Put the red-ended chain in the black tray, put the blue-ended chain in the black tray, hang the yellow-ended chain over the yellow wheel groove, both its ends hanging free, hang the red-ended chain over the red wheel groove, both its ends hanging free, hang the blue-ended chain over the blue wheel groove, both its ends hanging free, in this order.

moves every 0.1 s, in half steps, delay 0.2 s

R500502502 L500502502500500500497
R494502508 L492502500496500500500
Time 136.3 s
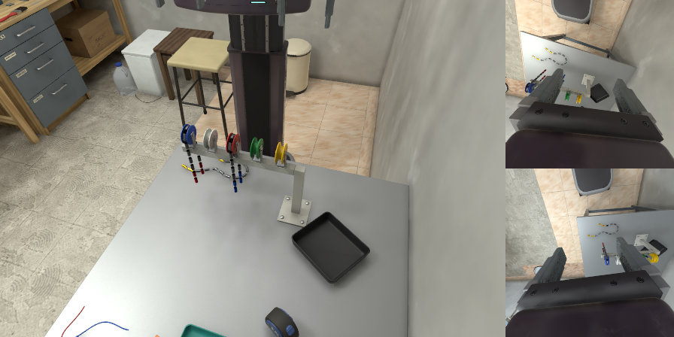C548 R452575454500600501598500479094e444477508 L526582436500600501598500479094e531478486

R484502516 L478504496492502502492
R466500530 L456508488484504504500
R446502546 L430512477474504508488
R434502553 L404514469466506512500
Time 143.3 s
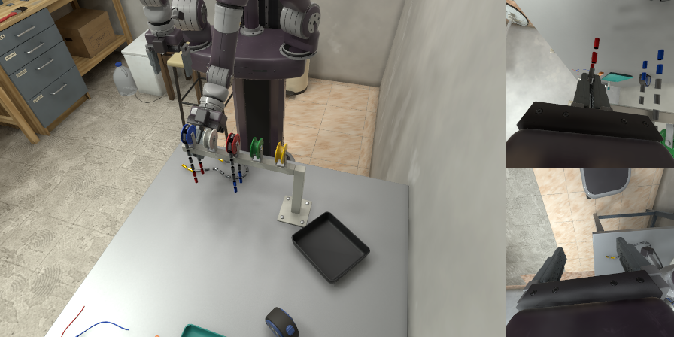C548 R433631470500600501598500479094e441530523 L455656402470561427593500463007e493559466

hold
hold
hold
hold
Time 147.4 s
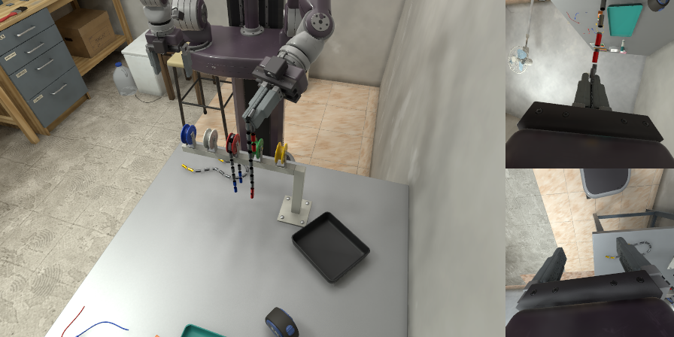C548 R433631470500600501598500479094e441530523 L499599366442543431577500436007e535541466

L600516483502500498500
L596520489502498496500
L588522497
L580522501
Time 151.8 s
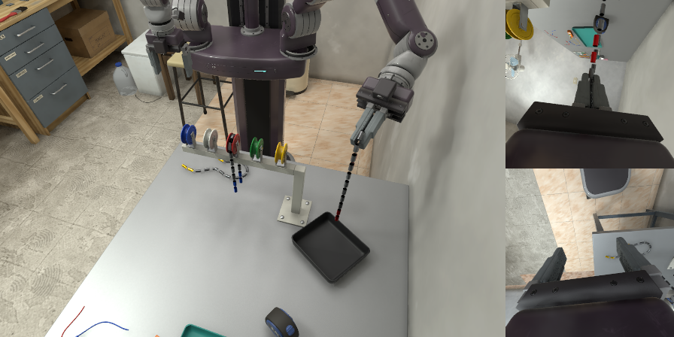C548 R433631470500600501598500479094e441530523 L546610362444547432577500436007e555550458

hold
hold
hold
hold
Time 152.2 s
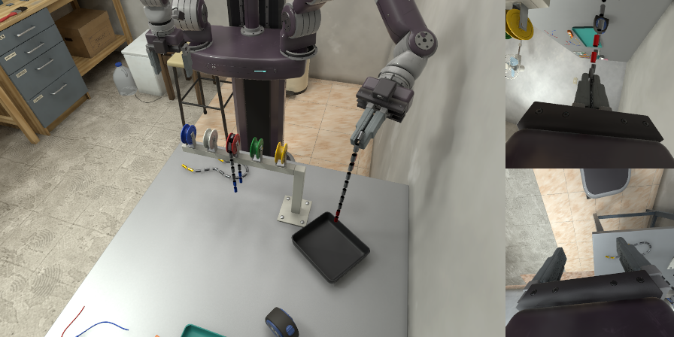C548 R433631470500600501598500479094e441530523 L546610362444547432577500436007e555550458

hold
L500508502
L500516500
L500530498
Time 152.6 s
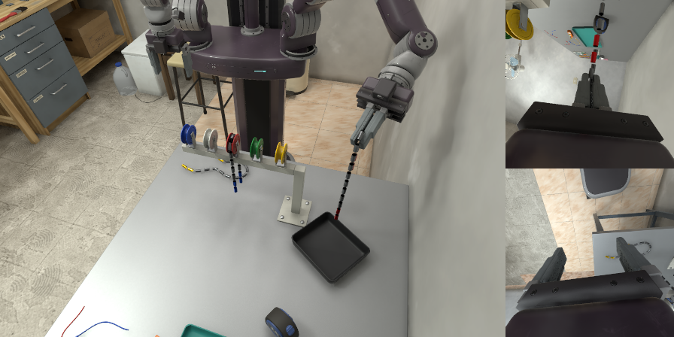C548 R433631470500600501598500479094e441530523 L546611362444547432577500436007e555550458

L500544496
L494548492
L488548488
L478542484500498500500
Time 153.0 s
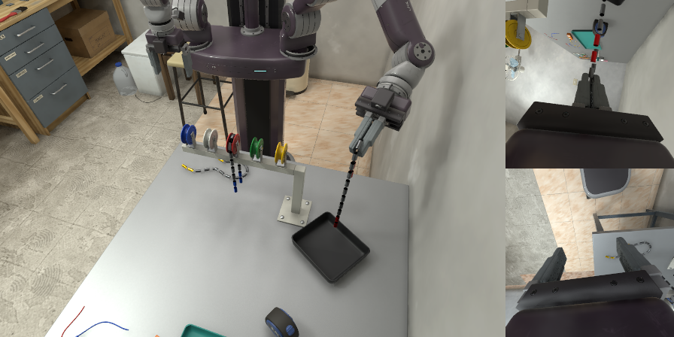C548 R433631470500600501598500479094e441530523 L546618361444547432577500436007e556555454

L468536480
L462534476500498500500
L458538474500496500500
L458542472
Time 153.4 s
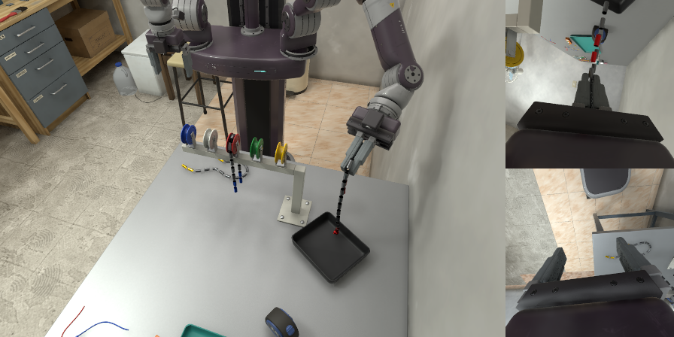C548 R433631470500600501598500479094e441530523 L540627357444547432577500437007e554560448

L458548474
L462554478500496500500
L470558484
L480562494
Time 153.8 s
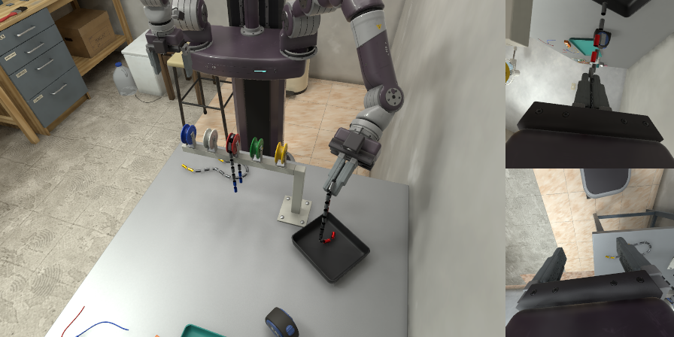C548 R433631470500600501598500479094e441530523 L532637350445547431578500438007e550568442

L486566502
L492570506500498500500
L494568506
L498568506500498498500
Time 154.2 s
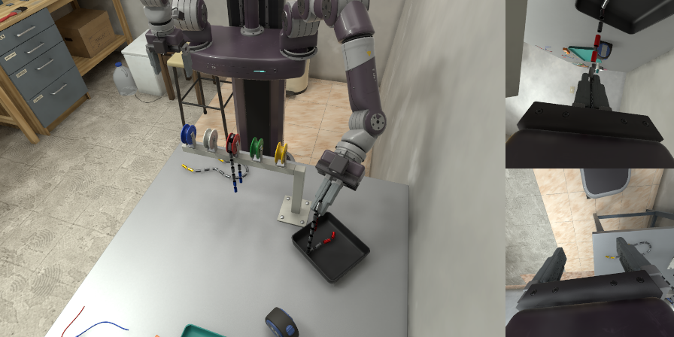C548 R433631470500600501598500479094e441530523 L527651349446547430579500439007e549577437

L504564506500496498500
L508562504
L514556502
L516550500500498500500
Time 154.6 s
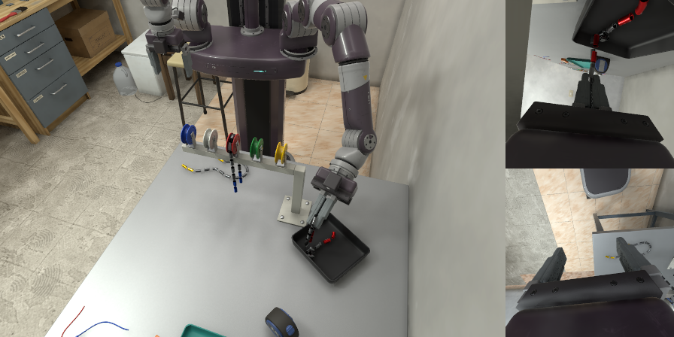C548 R433631470500600501598500479094e441530523 L528666350448548430580500440007e549587434

L514540500500496500500
L510530500
L506518502
hold
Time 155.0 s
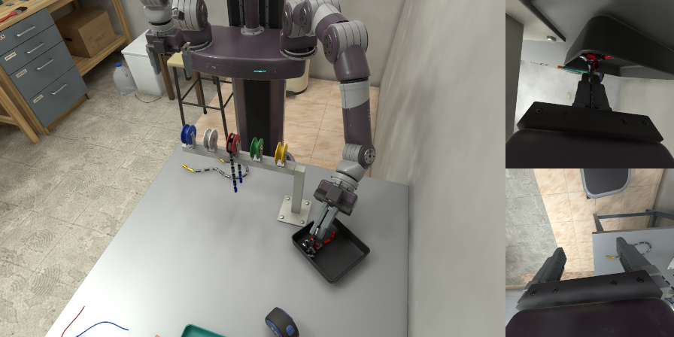C548 R433631470500600501598500479094e441530523 L531677349449548429581500442007e551595432

hold
hold
L498502502500500500515
hold
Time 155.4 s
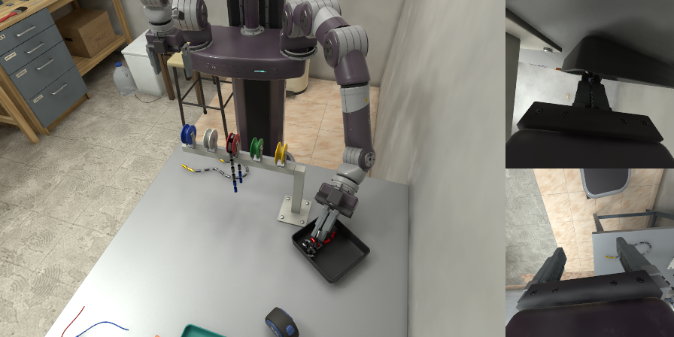C548 R433631470500600501598500479094e441530523 L531677349449548429581500442007e551596432

hold
hold
hold
hold
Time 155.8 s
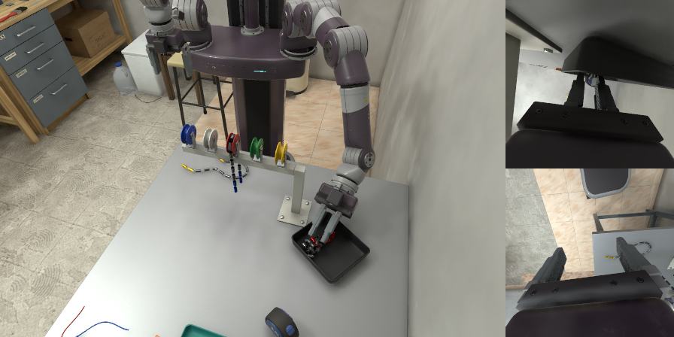C548 R433631470500600501598500479094e441530523 L531678349449548429581500442022e551596432

hold
hold
L500492502
L500484504
L502476510502498498500
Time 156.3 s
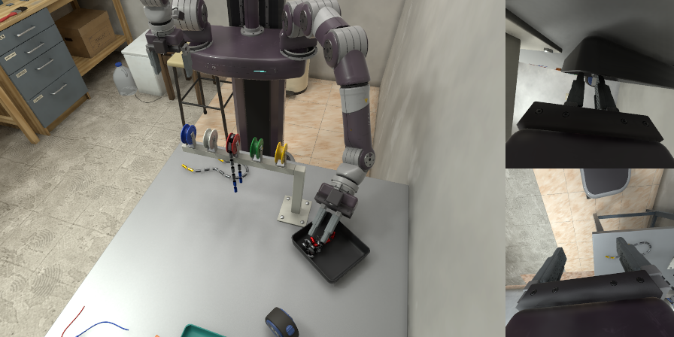C548 R433631470500600501598500479094e441530523 L531677349449548429581500442022e551595432

L508472520504494498503
L516470542506488498500
L525474564510480498500
L531484584516474498500
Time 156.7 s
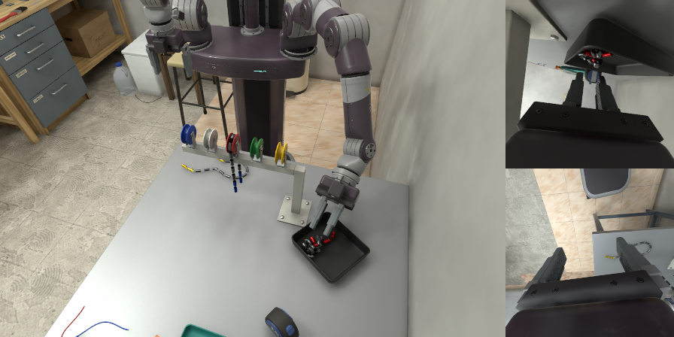C548 R433631470500600501598500479094e441530523 L533671354453551427584501446025e551586435

L531494598518472496504
Re498500502 L513496600516476496500e490432534
L489492596512480496500
L457486586508486498500
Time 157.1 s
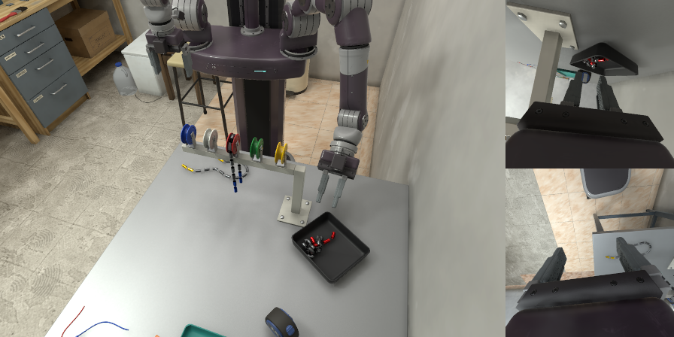C548 R433631471500600501598500479094e441530523 L539668374469560426593504464029e550570443

L429482577504494498505
L411478573
L403474567500500498500
L399468557498502498500
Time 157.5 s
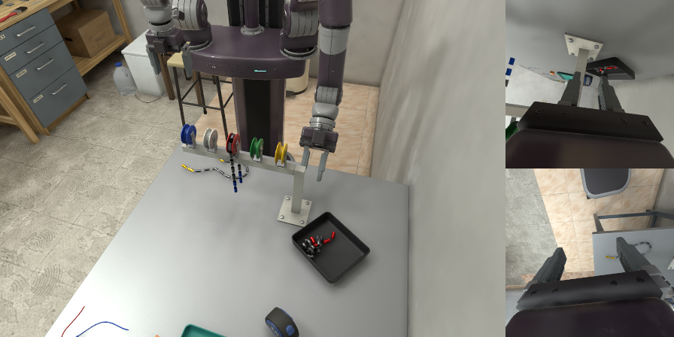C548 R433631470500600501598500479094e441530523 L526664391476563426596503471034e539560450

L398464547
L396458535498502500500
L398454523498504500500
L410456513498504500500
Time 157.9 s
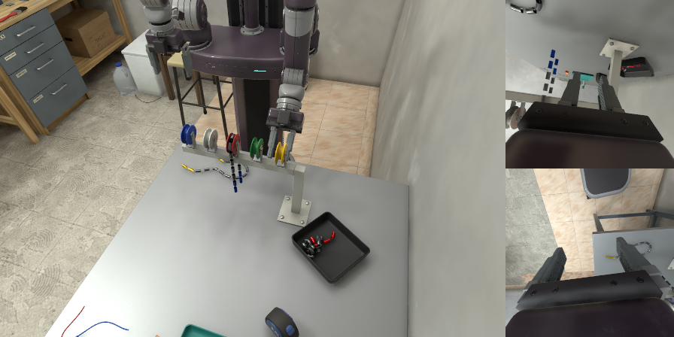C548 R433631470500600501598500479094e441530523 L504655401477563426596501470034e522552460

L426462507
L448472504498502502500
L468482504
L486492502
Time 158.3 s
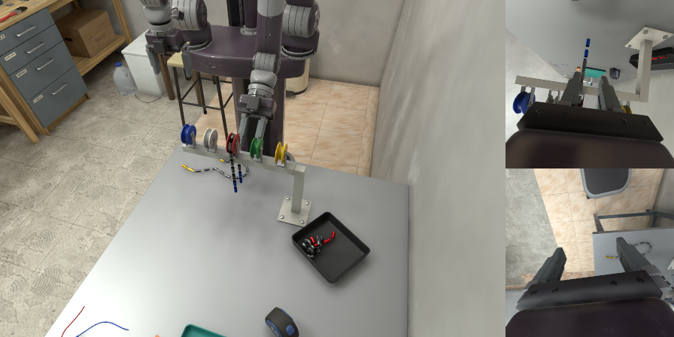C548 R433631471500600501598500479094e441530523 L488647403476562425595500469034e513547468

hold
L500502502
hold
L500502500
L500506494
L498512488500500500497
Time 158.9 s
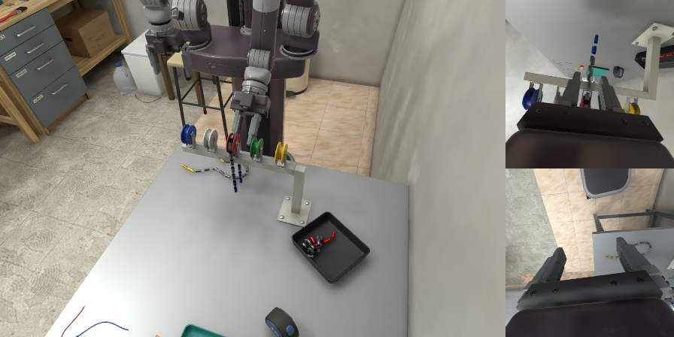C548 R433631470500600501598500479094e441530523 L486646404475561425595500468034e513547469

L494520478
L490528470
L488530466
L490528466498500500497
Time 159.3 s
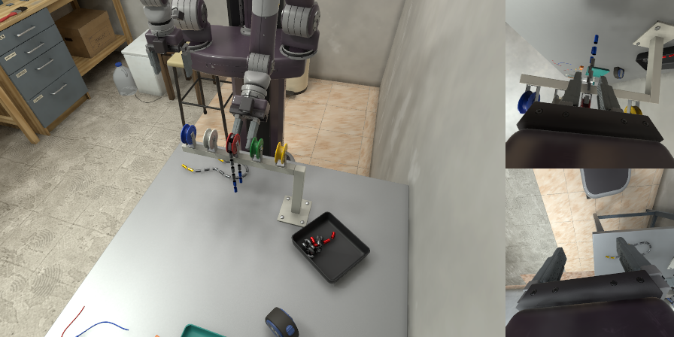C548 R433631471500600501598500479094e441530523 L485649399475561425595500468031e511550464

L494520476
L496514486
L500506494
hold
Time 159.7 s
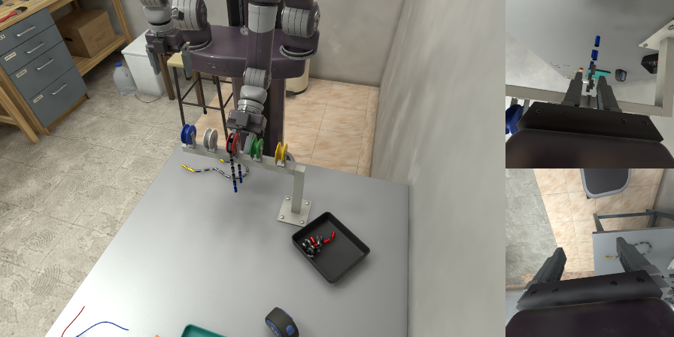C548 R433631470500600501598500479094e441530523 L483654393475561425595500468028e509555459

hold
L500502502500500500472
hold
hold
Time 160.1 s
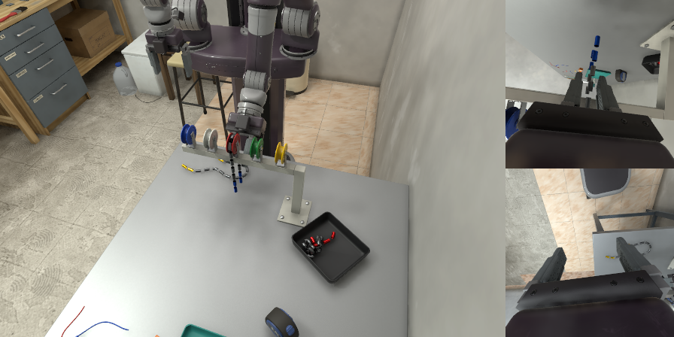C548 R433631470500600501598500479094e441530523 L483655392475561425595500468028e509556459

hold
hold
hold
hold
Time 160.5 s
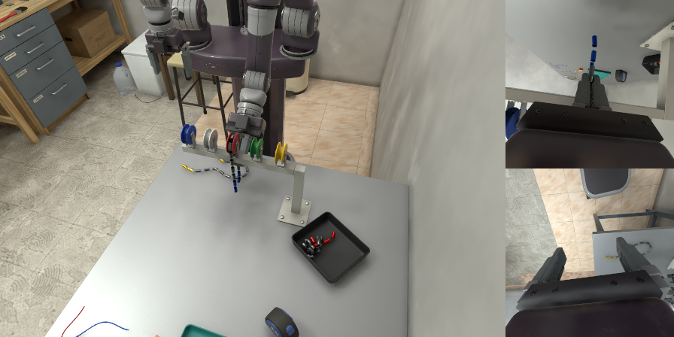C548 R433631470500600501598500479094e441530523 L483655392475561425595500468007e509556459

hold
L502502500
hold
hold
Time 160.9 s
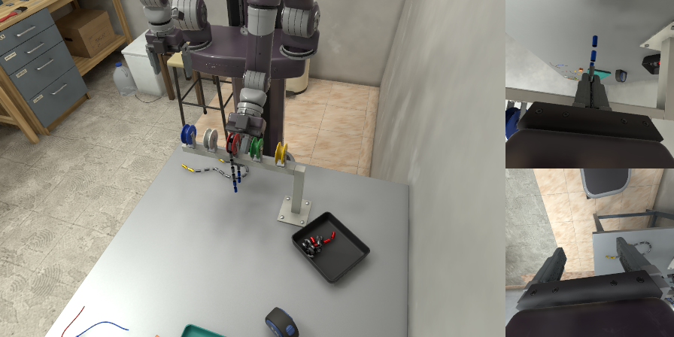C548 R433631470500600501598500479094e441530523 L483655392475561425595500468007e509556459

hold
hold
hold
L502498506
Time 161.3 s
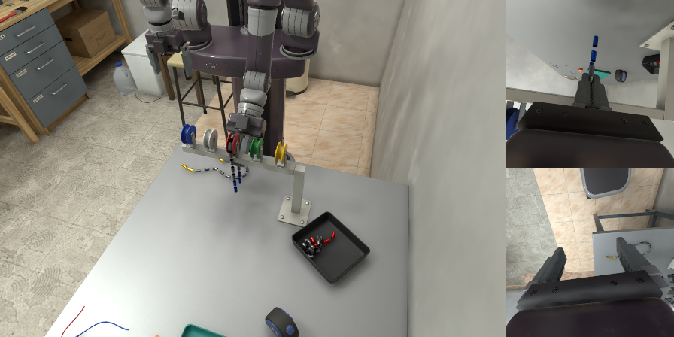C548 R433631470500600501598500479094e441530523 L483655392475561425595500469007e509556459

L504494510
L506486516
L508480522
L508470524
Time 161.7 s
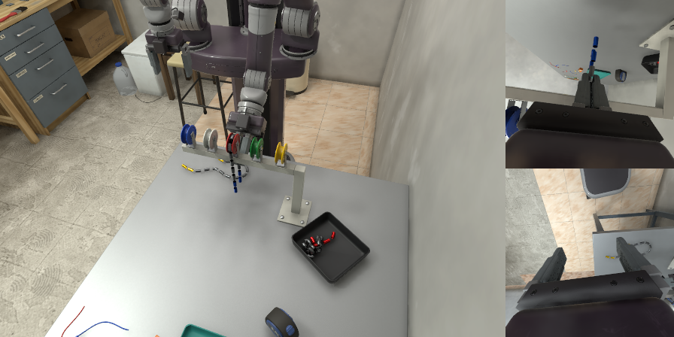C548 R433631470500600501598500479094e441530523 L483654393475561425595500468007e510554461

L508460524498502500500
L510448524496502502500
L510436522496502502500
L508422518496504502500
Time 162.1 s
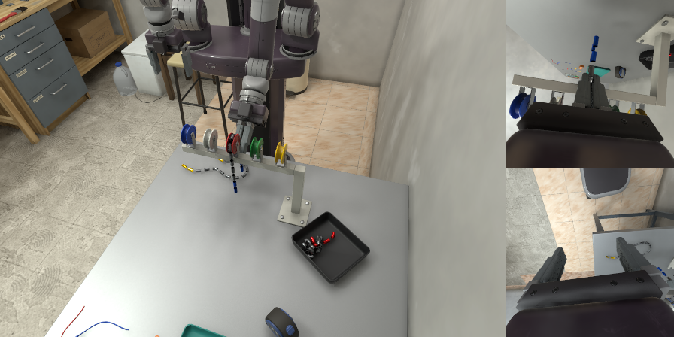C548 R433631470500600501598500479094e441530523 L485646398474560424595500467007e513547468

L506414516494504502500
L502410510492506502500
L500408500492506504500
L498410490492506504500
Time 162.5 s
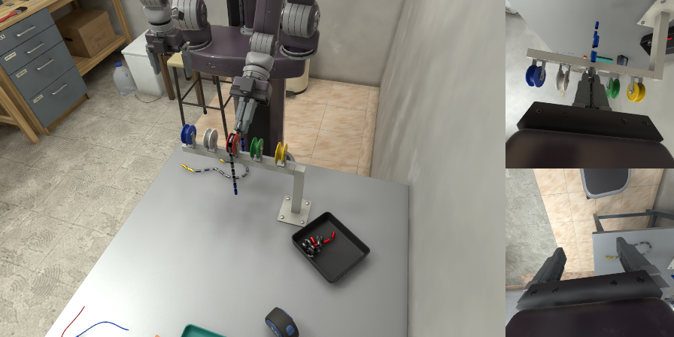C548 R433631470500600501598500479094e441530523 L486628402471557423594500465007e521537482

L494420482492506504500
L490430474490504504500
L490442470492504502500
L490456464494504502500
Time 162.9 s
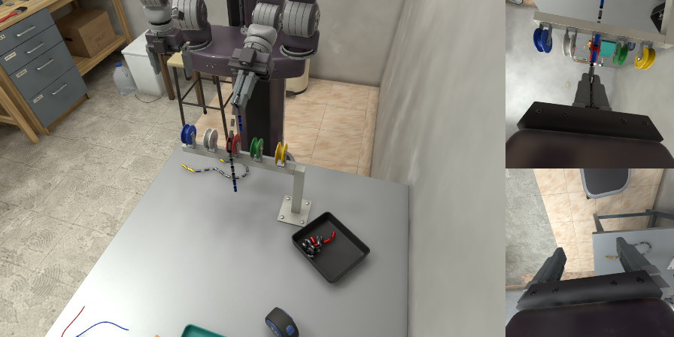C548 R433631471500600501598500479094e441530523 L485610399466551421592501461007e526533491

L490466458494504502500
L492480452494502502500
L498490446496502502500
L509496442
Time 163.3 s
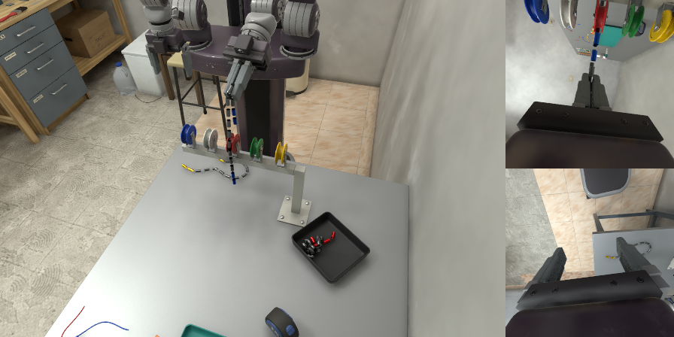C548 R433631471500600501598500479094e441530523 L483600390463547420591500458007e525533488

L521498442
L534498446498496502500
L548500448
L562500451498496500500
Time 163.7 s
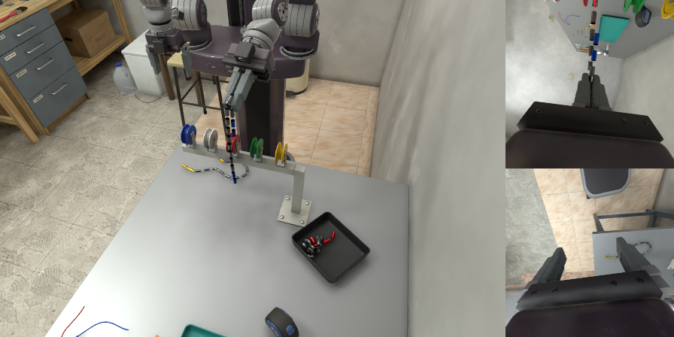C548 R433631470500600501598500479094e441530523 L485599377462546420590500457007e525535479

L574500453498494500500
L586502457500492500500
L594502463500492500500
L600506467500490498500
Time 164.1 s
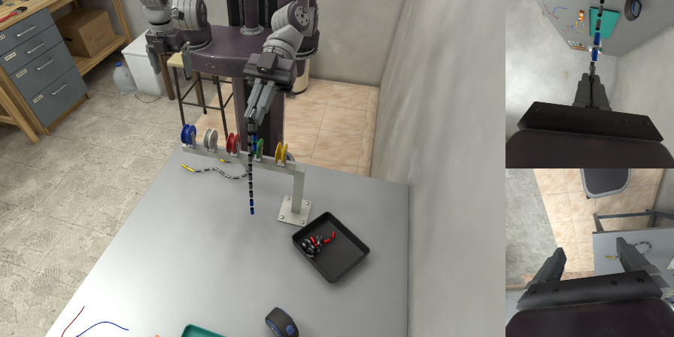C548 R433631470500600501598500479094e441530523 L499599366464545418592501460007e529538472

L602510471500490498500
L604516475500492498500
L600520477500492500500
L592522479500492500500
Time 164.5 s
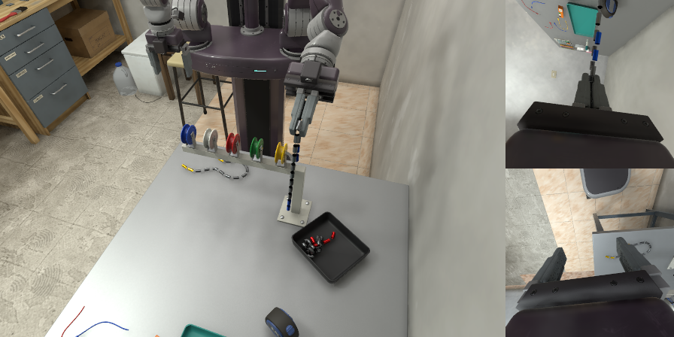C548 R433631470500600501598500479094e441530523 L521601358470546417594500466007e537540466

L584522483498494500500
L570522487498494500500
L560522491500494500500
L548520494
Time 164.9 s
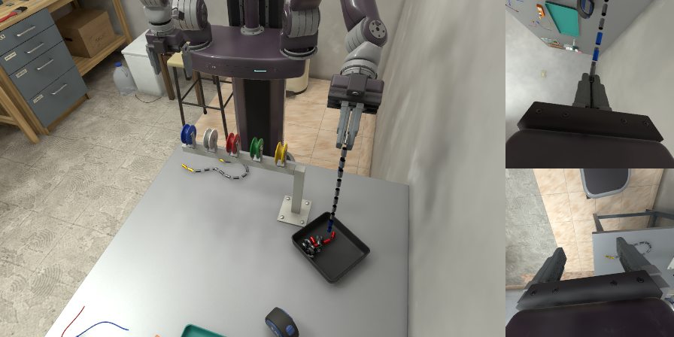C548 R433631470500600501598500479094e441530523 L543606353474546415596500470007e545545461

L536516496500498498500
L524512498500498498500
L514506500
L506504502
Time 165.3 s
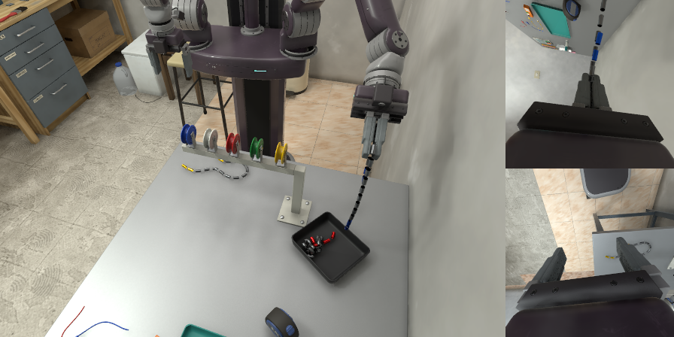C548 R433631470500600501598500479094e441530523 L551610352475547415596500472007e549548458

hold
hold
hold
hold
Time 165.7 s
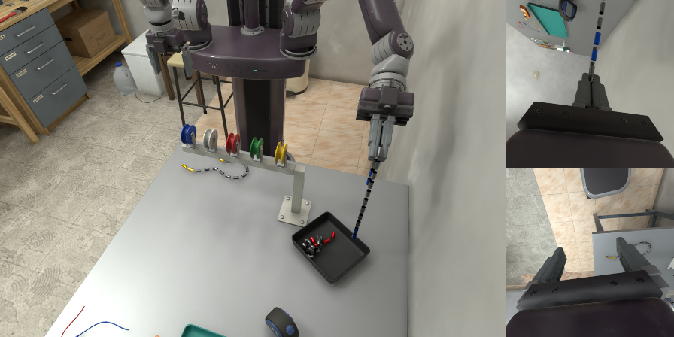C548 R433631470500600501598500479094e441530523 L553610351476547415596500472007e549548458

hold
L496500504
hold
hold
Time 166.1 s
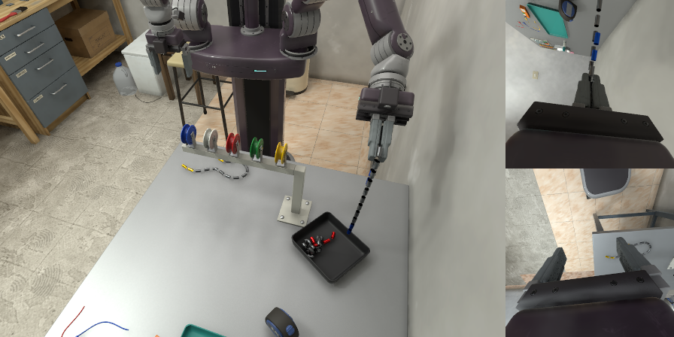C548 R433631470500600501598500479094e441530523 L552610351476547415596500472007e549548458

hold
hold
hold
hold
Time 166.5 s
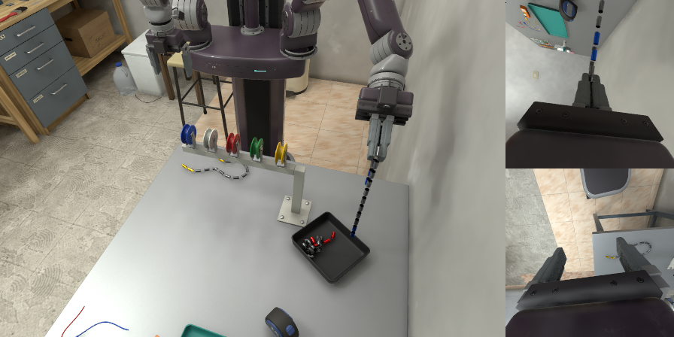C548 R433631470500600501598500479094e441530523 L552610351476547415596500472007e549548458

hold
hold
hold
hold
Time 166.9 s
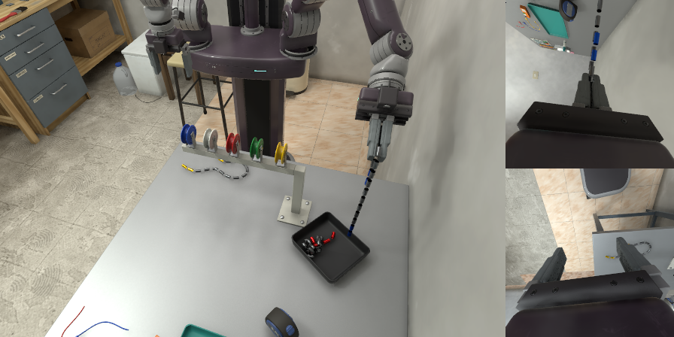C548 R433631470500600501598500479094e441530523 L552610351476547415596500472007e549548458

hold
hold
hold
hold
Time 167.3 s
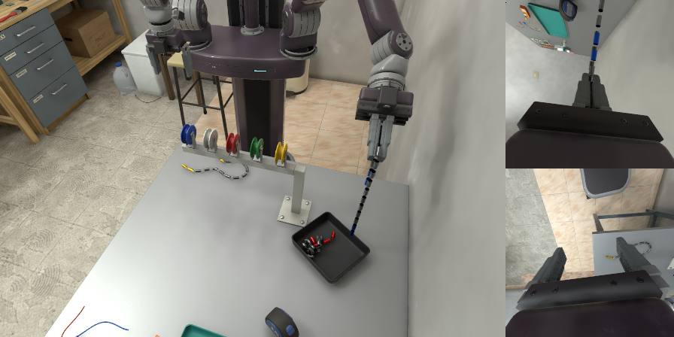C548 R433631470500600501598500479094e441530523 L552610351476547415596500472007e549548458

hold
hold
hold
hold
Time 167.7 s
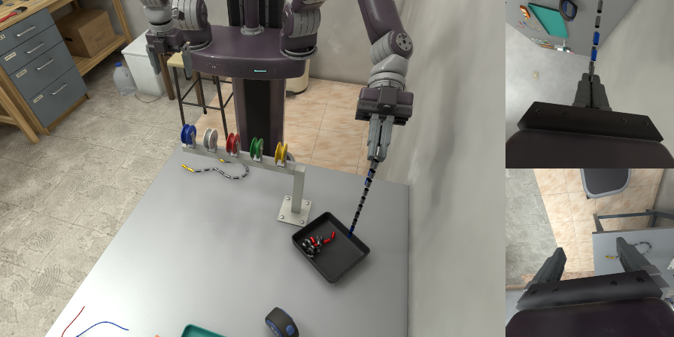C548 R433631470500600501598500479094e441530523 L552610351476547415596500472007e549548458

hold
hold
hold
hold
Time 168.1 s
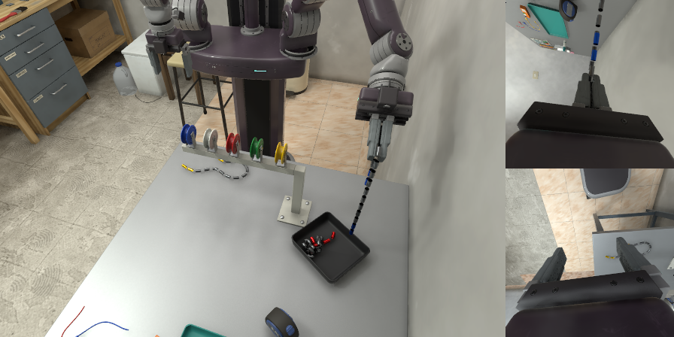C548 R433631470500600501598500479094e441530523 L552610351476547415596500472007e549548458

hold
hold
hold
hold
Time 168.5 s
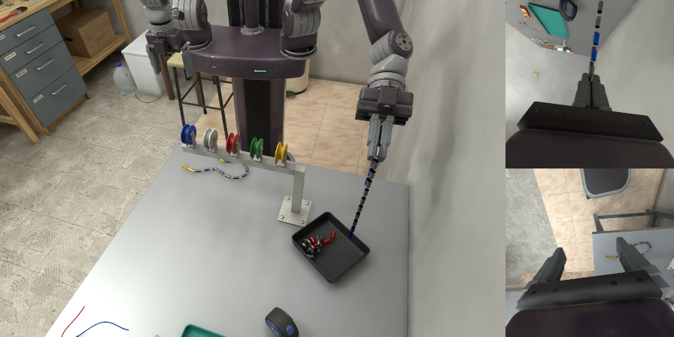C548 R433631470500600501598500479094e441530523 L552610351476547415596500472007e549548458

hold
hold
hold
hold
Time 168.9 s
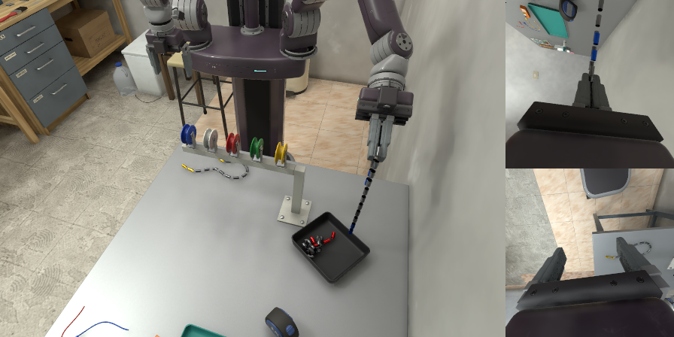C548 R433631470500600501598500479094e441530523 L552610351476547415596500472007e549548458

hold
hold
hold
hold
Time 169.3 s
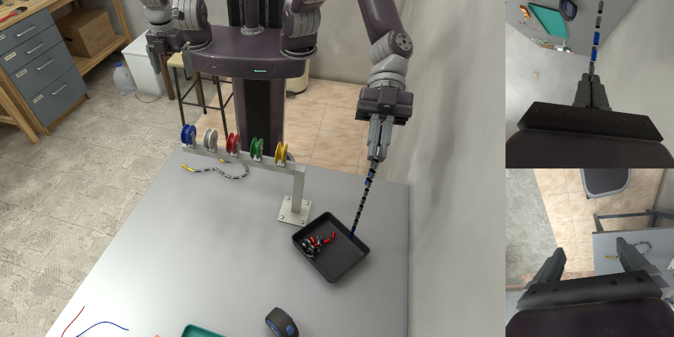C548 R433631470500600501598500479094e441530523 L552610351476547415596500472007e549548458

hold
hold
hold
hold
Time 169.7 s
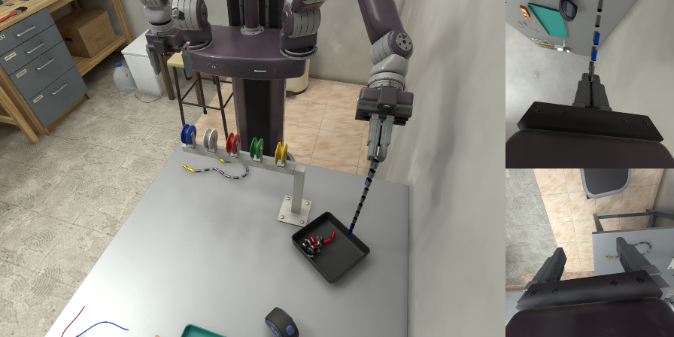C548 R433631470500600501598500479094e441530523 L552610351476547415596500472007e549548458

hold
hold
hold
hold
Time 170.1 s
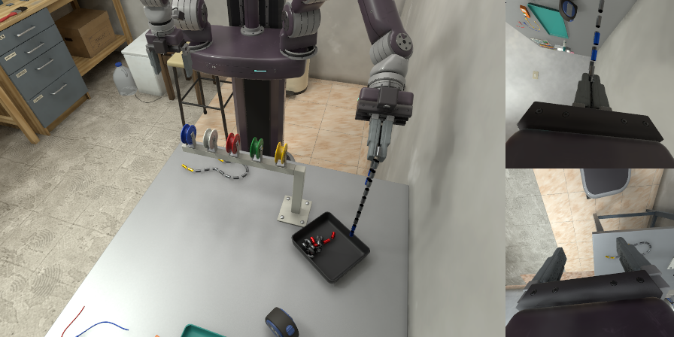C548 R433631470500600501598500479094e441530523 L552610351476547415596500472007e549548458

hold
hold
hold
hold
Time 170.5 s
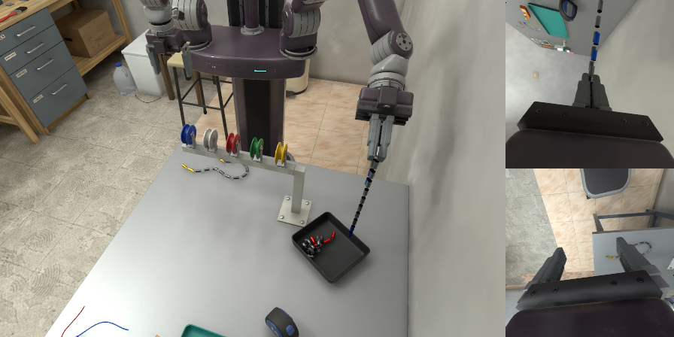C548 R433631470500600501598500479094e441530523 L552610351476547415596500472007e549548458

hold
hold
hold
hold
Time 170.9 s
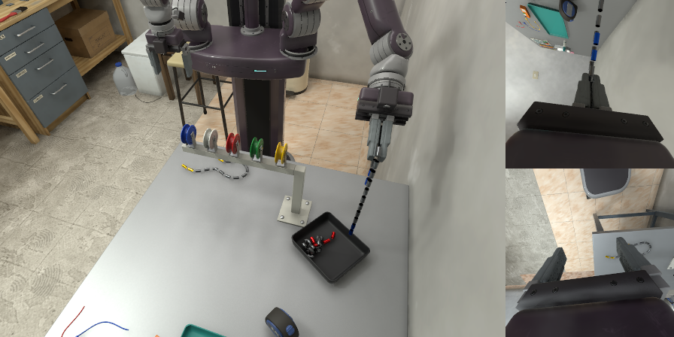C548 R433631470500600501598500479094e441530523 L552610351476547415596500472007e549548458

hold
hold
hold
hold
